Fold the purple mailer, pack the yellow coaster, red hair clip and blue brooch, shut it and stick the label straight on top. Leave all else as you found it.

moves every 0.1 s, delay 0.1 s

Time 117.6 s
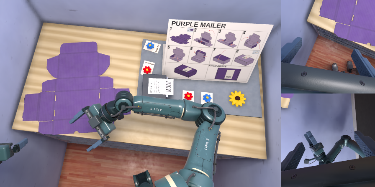C572 R438700277417533456545495411110e557690288 L374714272497591542600500507110e355694183

R479463548440533508500
R486469554439531509500
R492474557440529511500
R497480555443527512500
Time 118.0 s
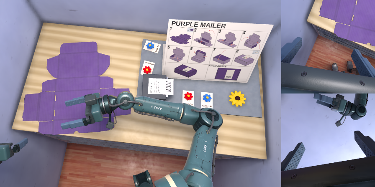C572 R430686295402499483513432428110e557695286 L374714272497591542600500507110e355694183

R502486552445525513500
R506492548448523514500
R510499543450522515500e494507498
R512505538451521516500e494506499
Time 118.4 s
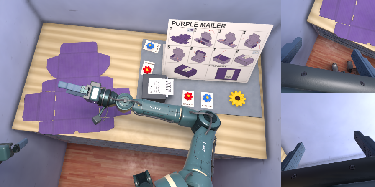C572 R431681319406485532516401503110e555698285 L374714272497591542600500507110e355694183

R514511531454521516500e493504500
R516514524457520515500e493503501
R516517516460520515500e493501502
R517519509463520514500e492500503
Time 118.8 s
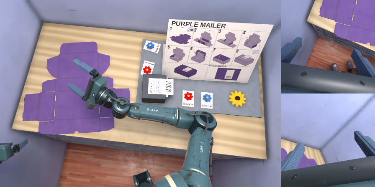C572 R437686331423499564545428552110e552699285 L374714272497591542600500507110e355694183

R518522504465520512500e492500503
R519527500467519510500e493500503
R521531495468520509500e494500502
R523534492470520507500e495501501
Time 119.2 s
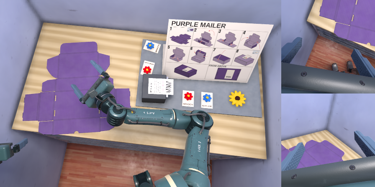C572 R445696332442523578571467562110e550699286 L374714272497591542600500507110e355694183

R524535488472521505500e495501501
R525534486475520503500e495502501
R525530483478520502500e495501501
R524527482481519501500e496502500
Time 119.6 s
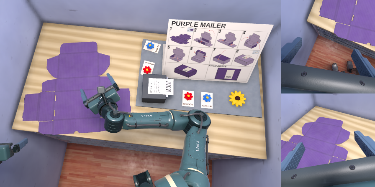C572 R454708327460548579587492549110e549700286 L374714272497591542600500507110e355694183

R523522482483517500500e496501500
R522519483485515498500e497501500
R520515484488514498500e497501501
R517512485491513498500e497501501
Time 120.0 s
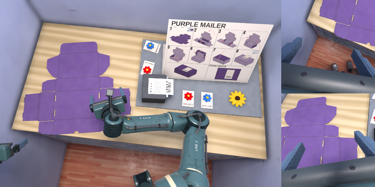C572 R464718320480567572597502526110e547700286 L374714272497591542600500507110e355694183

R515510487492511498500e497501500
R512507490494508498500e498500500
R510506492496506498500e499500500
R507504494497504499500
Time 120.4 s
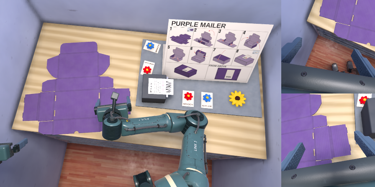C572 R470722314493575566599501510110e546701286 L374714272497591542600500507110e355694183

hold
R501500499499501500500
hold
hold
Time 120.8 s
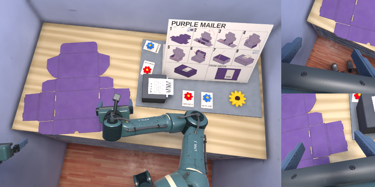C572 R472723312496577564600500506110e546701286 L374714272497591542600500507110e355694183

R500509517502500500460 L499507520503500500460
R500519534503500500460 L497515539506500500460
R501524543503500500460 L497519550507500500460
R500522542503500500460 L496518549508500501460
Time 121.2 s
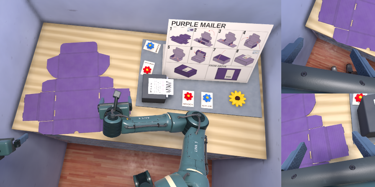C572 R472726319496575566600500506097e548701286 L374717279497589546600500507100e357697187

R500522541504500500460e501498501 L496518548508501501460
R500523540504500500460e499499502 L496518549508501501460
R500523536503500501460e497501501 L496518549508501501460
R500524530503500501460e495503499 L496518550508500501460
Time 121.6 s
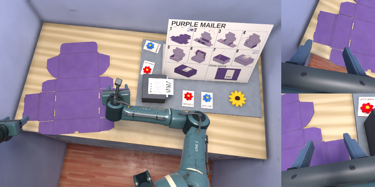C572 R472736336497572569600499505061e548700286 L372725300497584554600500507064e362702199

R500524522502500500460 L496518549508500501460
R499525516501500500460 L496518548508500500460
R499526512500499500466 L496519548508501500463
R500524509 L496518547508501501500
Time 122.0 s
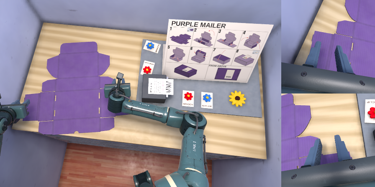C572 R472748347497571571600500505020e545703285 L371734322497577564600499506023e372704215

R500515505 L497519540507500501500
L497520532505500501500
L498521522503500501500
L499523516
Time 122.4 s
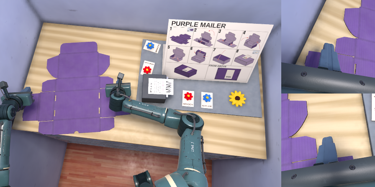C572 R472753349496571571600499506000e544704284 L370741336496572569600499506000e379702223

L499524511501500500500
L499522509
L499514506
hold
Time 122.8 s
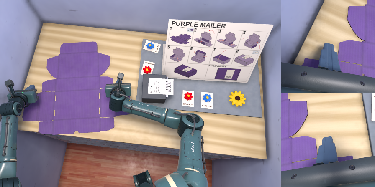C572 R472753348496571571600499506000e544704284 L369751342496571571600500506000e385701230

L500500500
hold
R500501500 L500502499
R498508495 L502508496
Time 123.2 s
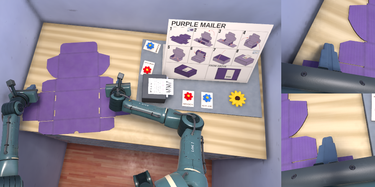C572 R472753348496571571600499506000e544704284 L369752342496571571600500506000e386700231

R496514489 L504513491
R496512484 L503512484
R497506482 L501505479499499500500
R496502485498498500500 L498502476498497500500
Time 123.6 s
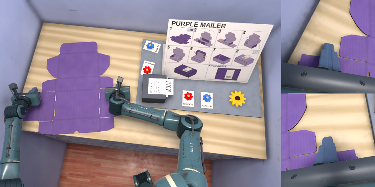C572 R470757344496570571600499506000e544707282 L371756338496570571600500506000e383706224

R493503491496495500500 L495502476497495500500
R492503495496494500500 L494503476496494499500
R490503495495494500500 L494503476494494499500
R490503495493494499500e498494506 L494503476492494499500
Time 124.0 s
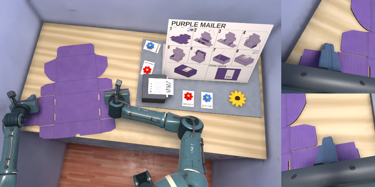C572 R469757341493573568599500511000e544706283 L369756328492573568599500513000e380710216

R490503495490493499500 L495502477491494499500
R490503495489493499500 L496502478490494498500
R491503496489494498500 L497502478489494497500
R491503496487494497500 L498503478487494497500
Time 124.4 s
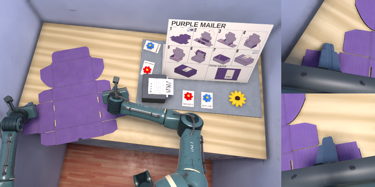C572 R466757340489580559598500519000e543704285 L367756320488580558598500520000e378710213

R492504496485494496500 L499503479485495496500e494492505
R493504496483494496500 L500503479483495495500
R493504496482494496500 L500503478483494495500
R493504496481494495500 L501503478481494494500
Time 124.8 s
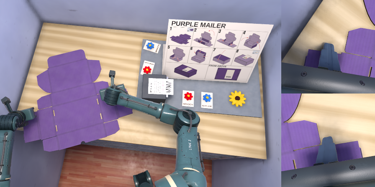C572 R464757338490591541596499527000e539701288 L367756311489591540596499527000e376708214

R493505496479494493500 L502503479479494493500
R493505495478494492500 L503503479478494492500
R493504497479495493500 L503502483480495492500
R492499506486497496500 L503498500487497495500
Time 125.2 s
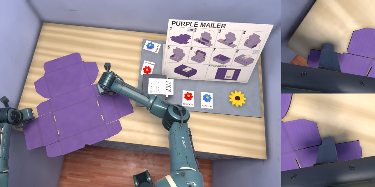C572 R462758337497599512594499535000e528697292 L368757302496599511594500535000e377703221

R490495515 L503493517
R493494515 L503492518
R498497507 L501496508
hold
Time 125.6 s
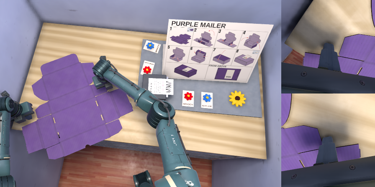C572 R459757341500600500593500537000e516692293 L369756305501600499593500538000e381696231

hold
hold
hold
R499503502500499500500 L499504500
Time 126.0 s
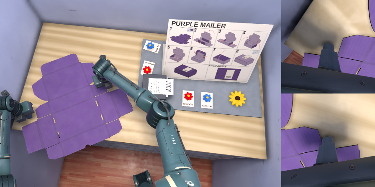C572 R459757342500600500593500537000e515692293 L369755305500600500593500538000e382696231

R497506504 L499508501500499500500
R493506502 L502507502
R490503498 L506503504
R488501495
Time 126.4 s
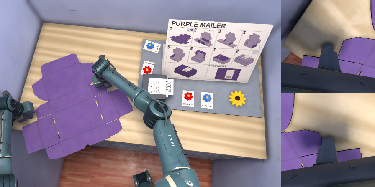C572 R457758342500600500593500538000e512691292 L370758306500600500592500539000e383696232

R487501495 L503500502
R490498496 L501497501
R494494498 L502494501
R495488498 L504488502
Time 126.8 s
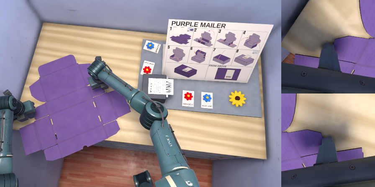C572 R454758341501600500593499538000e509691292 L370757306500600499592500539000e383696233

R494484497 L506484503
R491482496 L508482504
R488482495 L511482505
R484482494 L515483507
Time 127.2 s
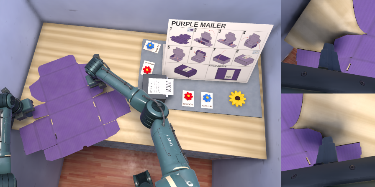C572 R452751341501600501593498538000e510690293 L372751307499600499592501539000e382695233

R481484493 L518485508
R478487491499499503500 L521487510502500497500
R476490490498499505500 L523491511502501495500
R475495490497500506500e491496499 L525495511503501493500
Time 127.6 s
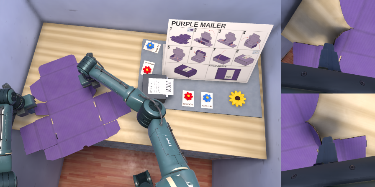C572 R446745338499600500592501538000e507687293 L378744310501600501592499539000e383693234

R475495491497500507500 L525496511503500492500
R476499491497500508500 L525500511503500492500
R476504491497500509500 L523504511504500492500
R477511492497500508500 L522511510504500492500
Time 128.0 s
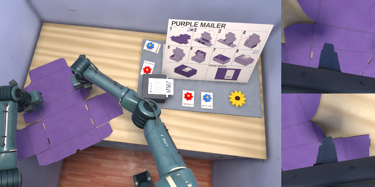C572 R435744334489599496592512538000e503686292 L388743314512599504592488538000e387694237

R479515492497500507500 L520516509503500493500
R483520493497500506500 L516521507502500494500
R489523496498500505500 L512523505502500495500
R494522498499500504500 L506522502502500496500
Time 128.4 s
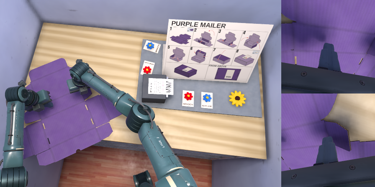C572 R428751331480598491590522537000e498688289 L396750317521597508590477538000e391696238

R498515500500500502540 L502515501501500498540
R503497503501500499540 L496497500500500501540
R506480505502500496540 L492478500499500505540
R508471507502500494540 L488470499497500507540
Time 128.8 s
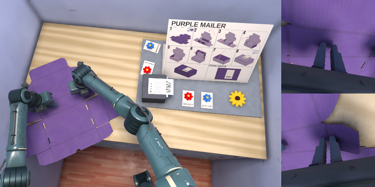C572 R427753331479597491590523537014e496690288 L396752318522597509590476537016e393697238

R509472508501500492540 L488472499495500507540
R511478509500500488535 L486477499492500508532
R511484509500500486500 L486483499490500509500
R511493506499499488500 L487492497491500508500
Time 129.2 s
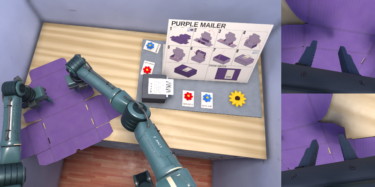C572 R432742335495600493592508538054e490680289 L390741318510600499592492539057e393687243

R511502502499499491500 L490502494493501506500
R510513498500500494500 L494513491496501503500
R508520495 L498520491
R506516496 L499517494
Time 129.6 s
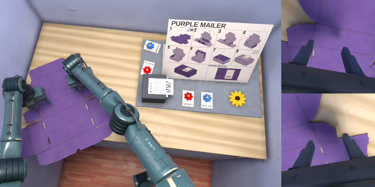C572 R435745335504600492592499538062e484676286 L387744315504600492592499538062e394685245

hold
hold
R499500500 L500500499
hold
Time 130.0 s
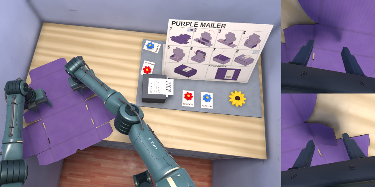C572 R437748334504600492592499538062e488680287 L387747314504600492592499538062e394687244

hold
hold
hold
R505495503500500500460 L496495496500500501460
R510491506500500500460 L490492491500499501460
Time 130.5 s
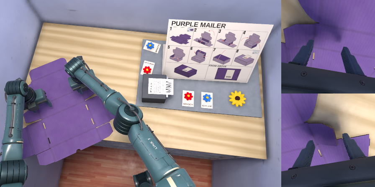C572 R436747334504600492592499538061e487680287 L387747314504600492592499538061e394688243

R515492508501499501460 L483493487500496504460
R515496506502499501460 L478497486499494507460e483506487
R516500506502499501462 L475500487499493510461
R516501507502499501500 L473501487499492510500
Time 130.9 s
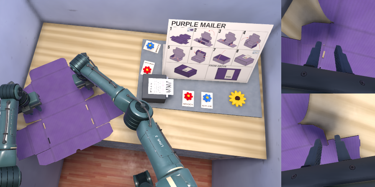C572 R442745337503600494592500539025e496682291 L379744309497600492590506544025e388691239

R517501507502499501500e523504507 L473502486500492510500
R517501507503499501500 L473501487500492510500
R516501507503499501500 L473501487499492511500
R515504506502498501500 L475503487499493510500
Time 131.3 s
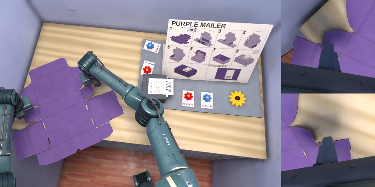C572 R449745340501600498591500541000e505685294 L368745303484598490582519554000e382693234

R511513505502499501500 L482512491500495507500
R506521503 L491521495
R501521501 L501522500501502498500
R497516499 L508516504502505494500
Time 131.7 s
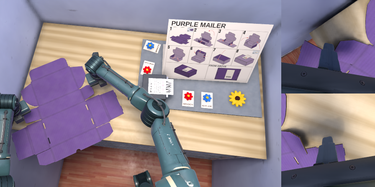C572 R453752342500600500591500541000e510689293 L362752300477597489578525558000e381696231

R496509498 L513509507504508490500
R495503498 L517504508505511487500
R495500497 L518501509505512486500
R494498497 L518498509504510487500
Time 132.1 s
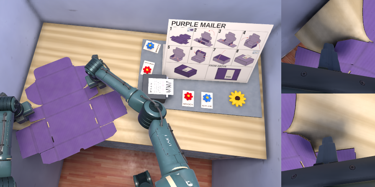C572 R451754341500600500591500542000e508689292 L368754303490599496587510549000e381697230

R492493497 L516492508503506491500
R489486496 L514486507
R483484493 L516484509
R481486491 L519486510
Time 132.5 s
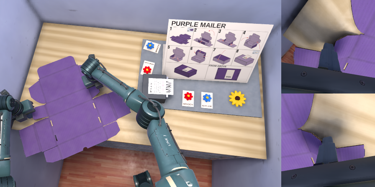C572 R448750340500600501591499541000e506688292 L373750305500600500591500542000e381697230

R480490490498499502500 L521490510500500498500
R480491491498499504500 L521492510501500496500
R480494491498500505500 L520494510503500495500
R480497491497500506500 L520497509503500494500
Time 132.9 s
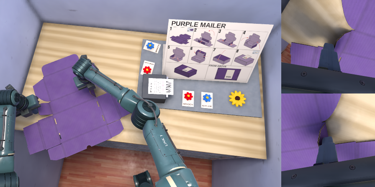C572 R440746336497600499591503542000e502686292 L381746310504600501591496542000e384695234

R479501491496500508500 L519503509503500493500
R481506492496500509500 L519507509504500492500
R484511493497500508500 L518511508504500492500
R485513493497500507500 L515513507503500493500
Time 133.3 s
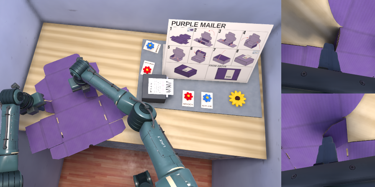C572 R432747332486599494590515541000e499687290 L390747313514599506590484541000e387696235

R487515494497500506500 L512516506503500494500
R489518496498500505500 L512520505503500495500
R491518499498500503500 L510526505501500496500
R494512500499500502540 L506514505501500498540
